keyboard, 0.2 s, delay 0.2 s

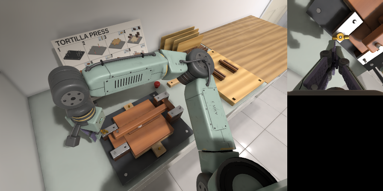R -149 465 198, 0 100 0, 98 0 -20, 0. Base. Camera 1444, 2 78 63, 100 -3 0

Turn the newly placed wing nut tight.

-
